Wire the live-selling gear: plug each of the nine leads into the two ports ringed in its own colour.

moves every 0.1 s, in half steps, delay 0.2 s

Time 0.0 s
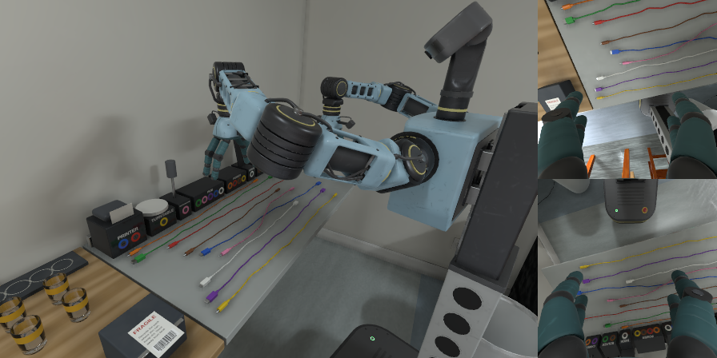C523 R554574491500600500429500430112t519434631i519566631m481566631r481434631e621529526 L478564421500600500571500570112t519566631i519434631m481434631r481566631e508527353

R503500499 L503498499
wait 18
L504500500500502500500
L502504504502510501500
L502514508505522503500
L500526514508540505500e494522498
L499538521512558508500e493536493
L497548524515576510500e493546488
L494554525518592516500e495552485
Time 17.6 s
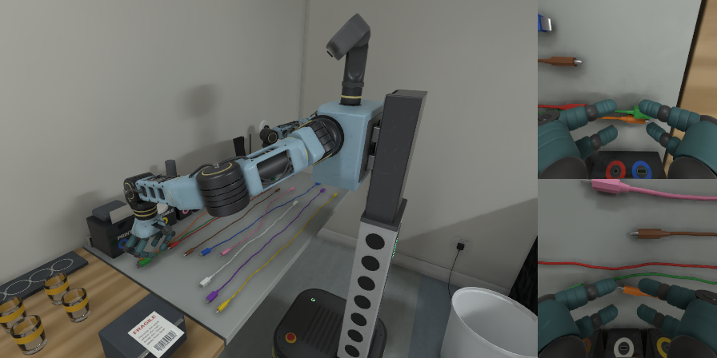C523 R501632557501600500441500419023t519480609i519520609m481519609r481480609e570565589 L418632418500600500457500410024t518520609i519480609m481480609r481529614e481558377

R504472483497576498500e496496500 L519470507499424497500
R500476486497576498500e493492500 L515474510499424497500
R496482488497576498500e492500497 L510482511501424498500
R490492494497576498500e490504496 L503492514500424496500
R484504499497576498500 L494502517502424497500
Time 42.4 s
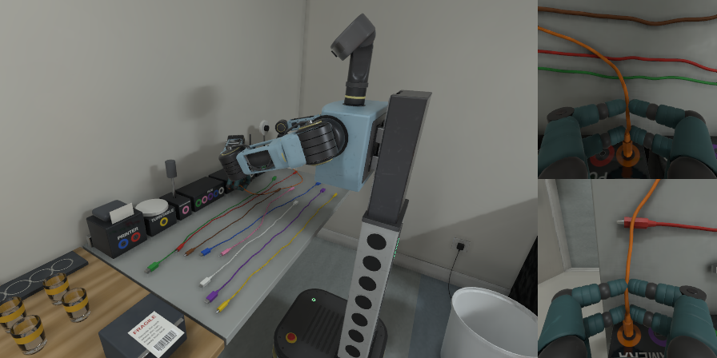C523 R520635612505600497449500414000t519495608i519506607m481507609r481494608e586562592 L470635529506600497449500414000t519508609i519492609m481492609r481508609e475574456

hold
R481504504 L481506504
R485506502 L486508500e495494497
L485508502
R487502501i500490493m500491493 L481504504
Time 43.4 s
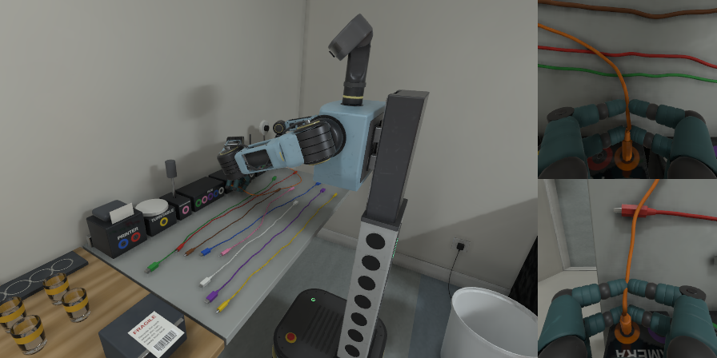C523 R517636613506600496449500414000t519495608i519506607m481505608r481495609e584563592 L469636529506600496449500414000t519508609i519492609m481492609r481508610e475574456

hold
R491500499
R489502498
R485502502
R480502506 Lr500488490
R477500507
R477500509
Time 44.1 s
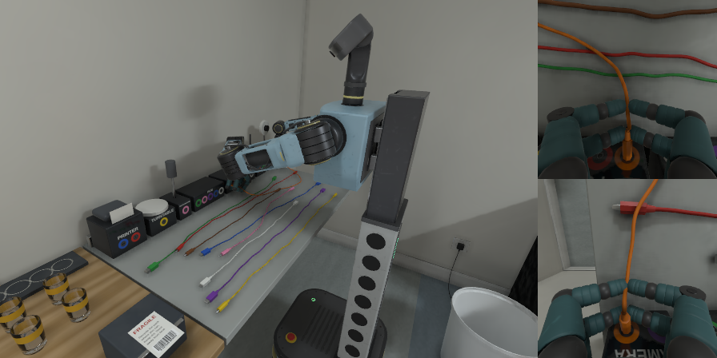C523 R516636613506600496449500414000t519495608i519506607m481505608r481494609e583563592 L469636529506600497449500414000t519508609i519492609m481492609r481508610e475574456

R481498507
hold
hold
hold
R490496501
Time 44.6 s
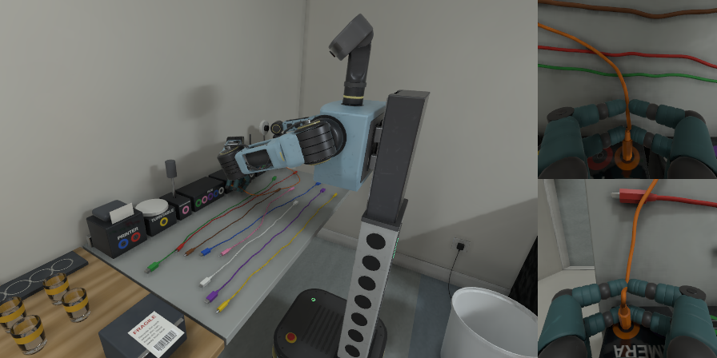C523 R515637614506600496449500414000t519495608i519506607m481505608r481494609e581564591 L469636529506600497449500414000t519508609i519492609m481492609r481508610e475574456

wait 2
R490498501
R488500500
R485502502
R481500504
R476500508
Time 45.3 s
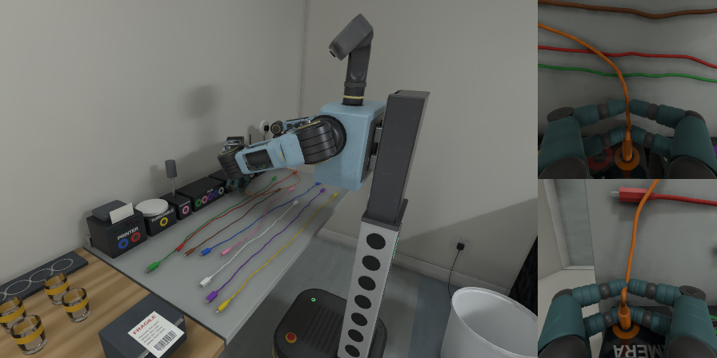C523 R514637614506600496449500414000t519495608i519506607m481505608r481494609e580564591 L469636529506600497449500414000t519508609i519492609m481492609r481508610e475574456

R472500511
hold
hold
R476498508
hold
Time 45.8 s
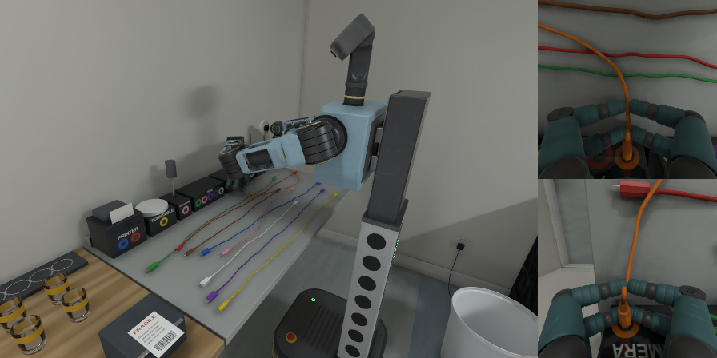C523 R514637615504600497450499413000t519495608i519506607m481505608r481494609e580564591 L469636529506600497449500414000t519508609i519492609m481492609r481508610e475574456

hold
R492496502r500510491e490490501 L489498502i500512491m500511491r500489490
R504496498t500506496i500491494m500491493 L497498498t500493494
R508496495t500503498i500494496m500495495r500506494 L500496496t500496496i500507494m500506494r500493493
R508496495t500498500i500501500m500502499r500499498 L504494493t500503499i500499498m500498498r500502497
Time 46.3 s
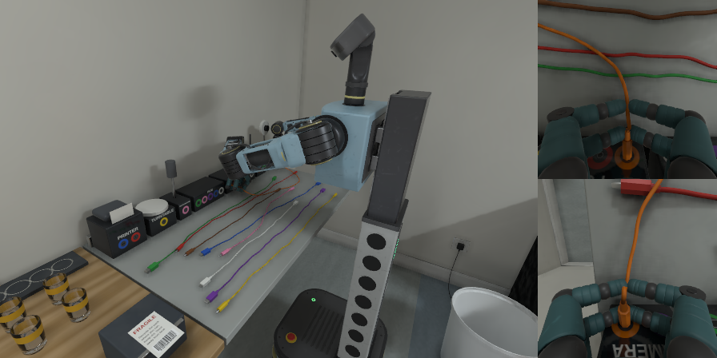C523 R514637615503600498450499413000t519495608i519506607m481505608r481494609e581563592 L469636529506600497449500414000t519508609i519492609m481492609r481508610e475574456

R508496495t500494501i500505501m500506500r500495499 Lt500508500i500492500m500492500r500508500
R509494496t500494501i500506502m500508501r500494500 L505494496t500509501i500491500m500492500r500509500
Rm500507501r500494500 Lm500493500r500508501
Rm500505501 Lt500502500i500497500m500497500r500504500
Ri500501500m500502501r500499500 L502498497r500501500
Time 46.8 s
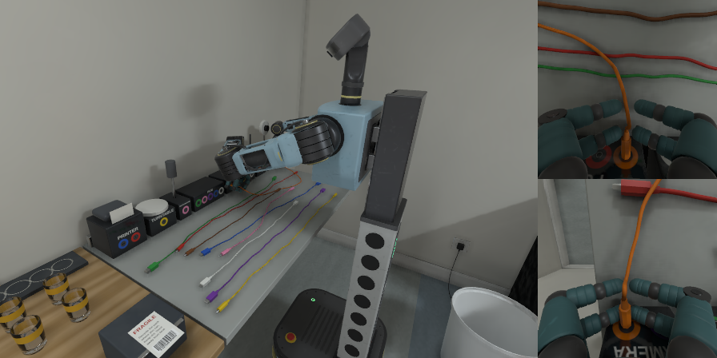C523 R515637614505600497449500414007t519488609i519511609m481512609r481489609e582562592 L470636529506600497449500414017t519517609i519484609m481484609r481516609e474574454

Rm500499500
Lm500501500
hold
Rt500497500i500503500m500503500r500497500
R503498495
R510498492i500503500
R519496489
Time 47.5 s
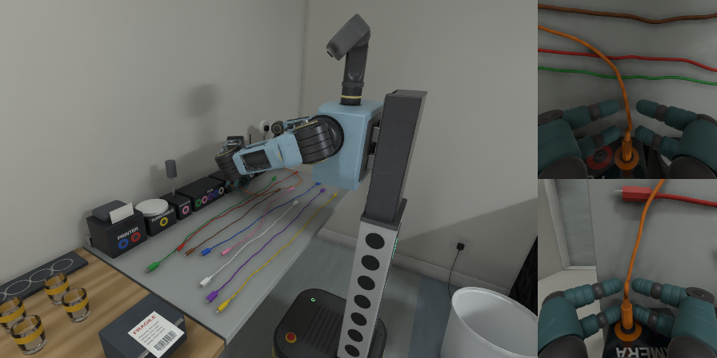C523 R515637614506600496449500414011t519486609i519513609m481514609r481486609e583562592 L470636529506600496449500414018t519517609i519483609m481484609r481517609e474574454

R526492486
R530484483
R528476482
R520478487
hold
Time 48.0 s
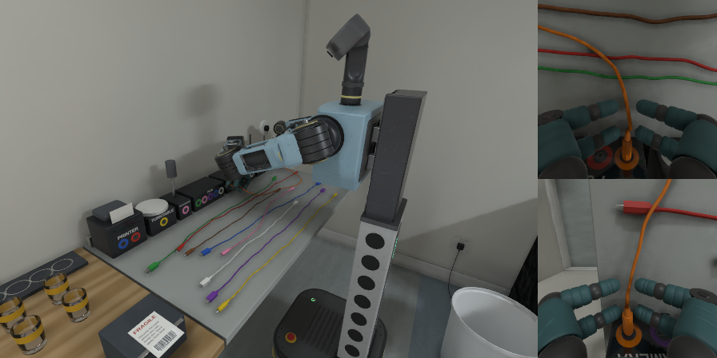C523 R519636612506600497449500414015t519485609i519516609m481516609r481485609e588561593 L470636529506600496449500414018t519517609i519483609m481484609r481517609e474574454

hold
Rt500501499i500499499m500499499r500501499
Rt500501500i500499500m500499500r500501500
hold
hold
hold
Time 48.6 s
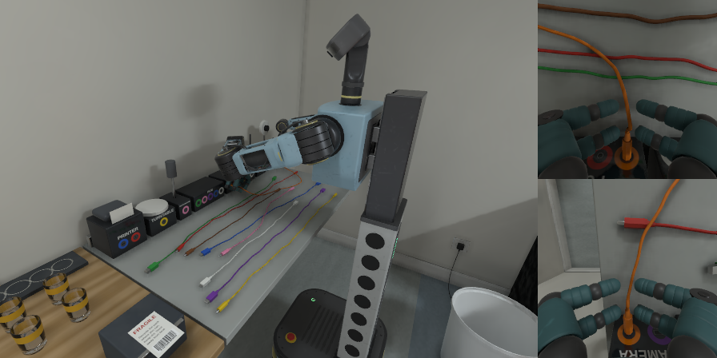C523 R521634611506600496449500414013t519486609i519515609m481515609r481485609e590560593 L470636529506600496449500414018t519517609i519483609m481484609r481517609e474574454

hold
R501496498t500505500i500495500m500495500r500505500
hold
Rt500505500i500495500m500495500r500505500
Rt500505500i500495500m500495500r500505500
Rt500505500i500495500m500499500r500501500
Rt500505500i500495500
Rt500506500i500495500m500500499r500500499
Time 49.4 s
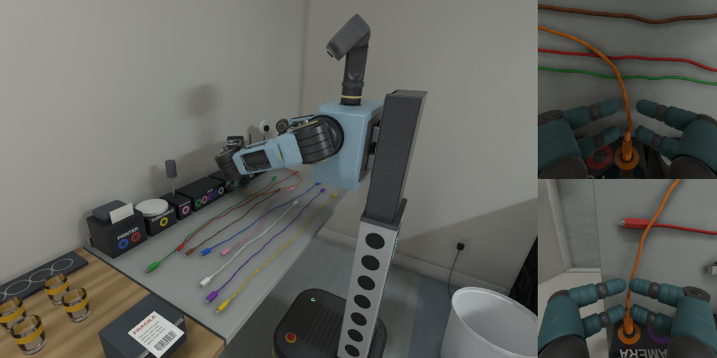C523 R521634611506600496449500414000t519493610i519508609m481510610r481490610e590560593 L470636529506600496449500414018t519517609i519483609m481484609r481517609e474574454

Ri500494499m500500499r500500499
Rt500505498i500493498
Rt500503496i500496496m500497498r500502498
Ri500495495m500496498r500504498
R500504496i500496495
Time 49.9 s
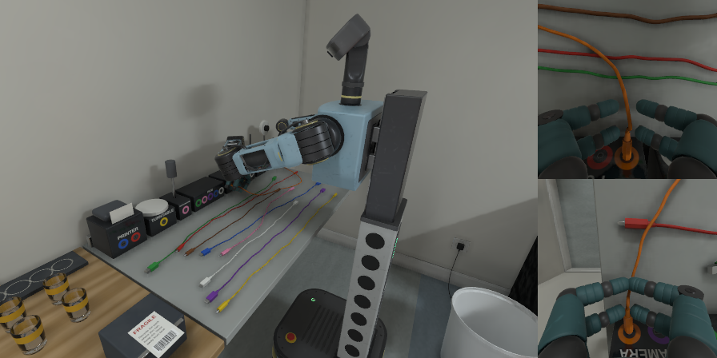C523 R521634611506600496449500414000t519496612i519507612m481511610r481490609e590560593 L470636529506600496449500414018t519517609i519483609m481484609r481517609e474574454

R499508494t500504496i500494495m500495497r500505497
R498508496t500508494i500489492m500491494r500509494
R497506498t500509493i500486489m500488491r500512491
Rt500509493
hold
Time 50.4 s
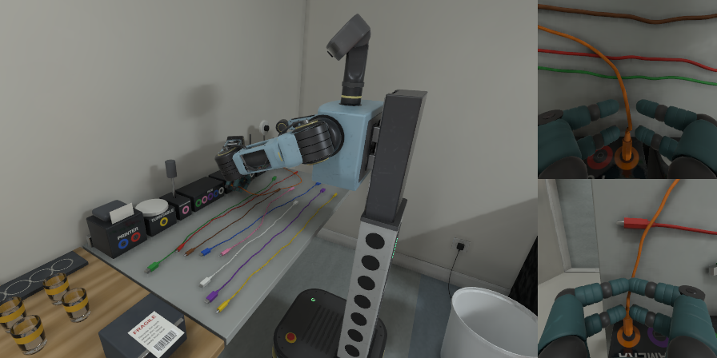C523 R521635611506600496449500414000t519496610i519507610m481509609r481491609e590561593 L470635529506600496449500414018t519517609i519483609m481484609r481517609e474574454

R497498498
hold
hold
R492498502
R488498504
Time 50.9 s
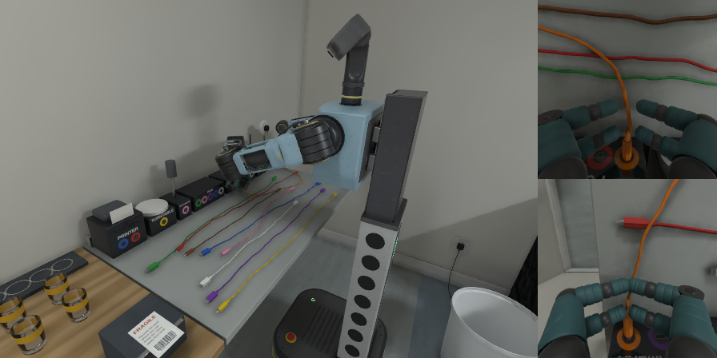C523 R521635611506600496449500414000t519496609i519506610m481508609r481492609e589561593 L470635529506600496449500414018t519517609i519483609m481484609r481517609e474574454

R483496508
R479496510
R476496511
R474496512
hold
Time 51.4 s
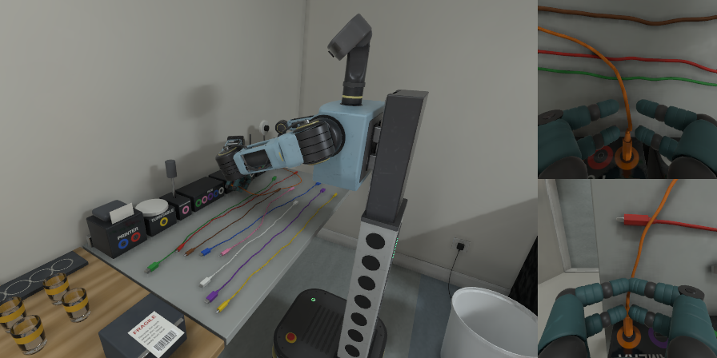C523 R520635612506600496449500414000t519496609i519506610m481509609r481492609e587561593 L470635529506600497449500414018t519517609i519483609m481484609r481517609e474574455

hold
hold
hold
R494498501 L497502501500500500500
R505498496
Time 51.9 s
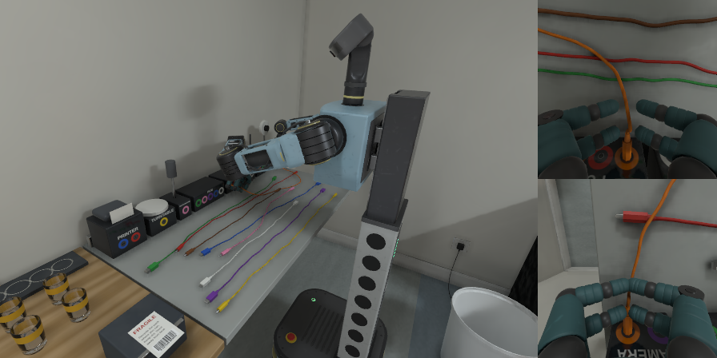C523 R519635612506600497449500414000t519496609i519506610m481509609r481492609e586562592 L471635528506600497449500414018t519517609i519483609m481484609r481517609e474574455

R505500496t500504496i500492493m500493494r500507495
Rt500495498i500501497m500500498r500499498
R502498497t500489499i500508499m500506500r500494500
Rt500490500i500508500m500506501r500493501
Ri500507501m500506501r500494501
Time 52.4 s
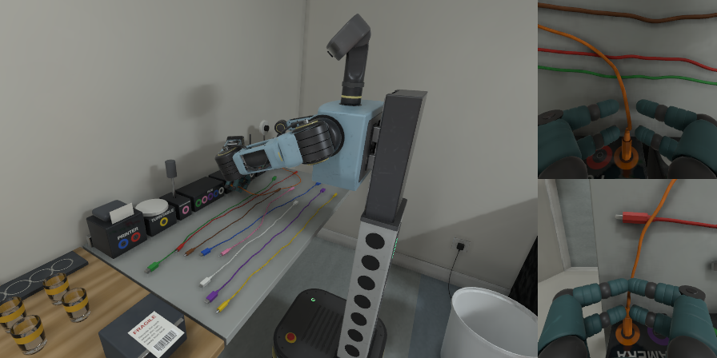C523 R519635612505600497449500414001t519491608i519508608m481511608r481490608e588561593 L470636529506600497449500414018t519517609i519483609m481484609r481517609e474574454

Rm500503501r500497501
Rm500501500r500499500
R503494495 L502496497
R508482488500506500500 L506484490500494500500
R513470480500514500500t500495500i500505500m500505500r500495500 L514470478500488500500t500503500i500497500m500496500r500503500
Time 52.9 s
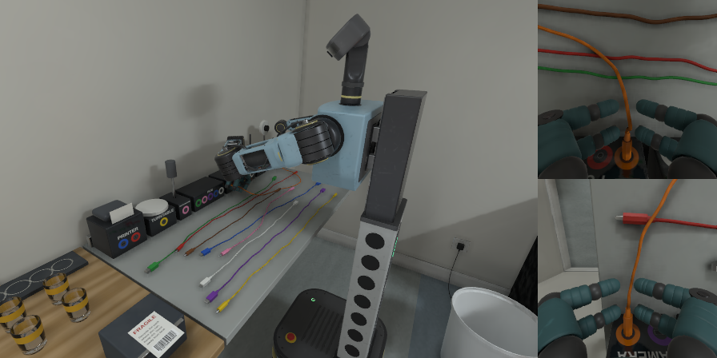C523 R520635612506600496449500414014t519485609i519515609m481515609r481484609e588561593 L470635529506600496449500414018t519517609i519483609m481484609r481517609e474574454

R518462457500530500500 L518464450500474500500
R519464434500544500500m500504500 L518464419500460500500i500497500
R515470413500558500500 L513472387500446500500
R511478398498566499500 L508478365500438500500
R509482389498572499500 L507484352498432499500
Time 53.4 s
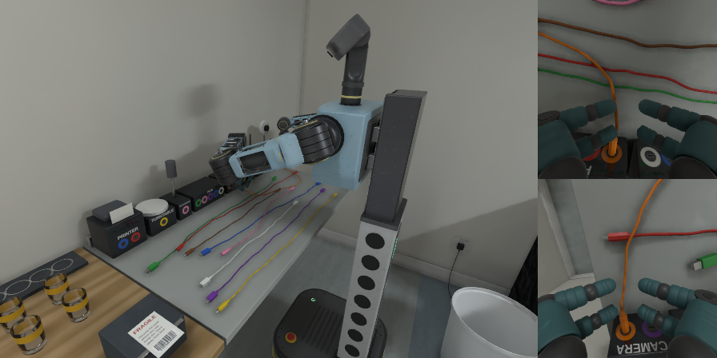C523 R522629603504600496432500426024t519480609i519520609m481520609r481480609e594559593 L473630519506600498466500406024t519520609i519480609m481480609r481520609e470575443

R507486388498574499500 L504486348498430499500e490500349
R507486388498574499500e507494500 L503486347498430499500e501490346
R507488388498574499500 L503488347498430499500e512480344
R506492387498576499500 L501494346498432499500
R506498387498576499500 L502502345499432497500
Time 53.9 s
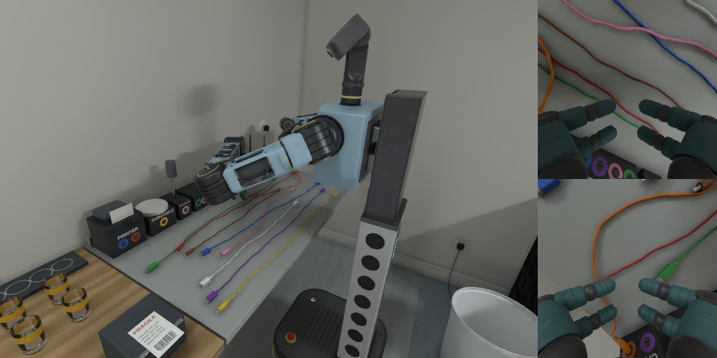C523 R524626582502600494406500467024t519480609i519520609m481520609r481480609e598558593 L473627490506600502511501401024t519520609i519480609m481480609r481520609e468575413

R506506387497576501500 L499508345498434499500
R506510387499576502500 L499512345498434499500
R507514388499576502500 L497514344497436498500
R507514388498574499500 L496514346498436499500
R508518394498574499500 L496516350498438499500
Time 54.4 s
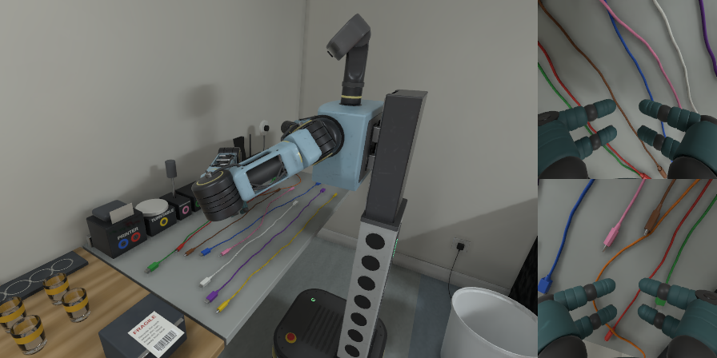C523 R524627560499600494402500518024t519480609i519520609m481520609r481480609e595561593 L473628461505600505554501416024t519520609i519480609m481480609r481520609e478565382

R508522403498570499500 L497520363498440499500
R505532425499560502500 L497530394498450499500
R503538450499546502500 L499538428498462499500
R503532473499528502500 L499532461500476500500
R502520489
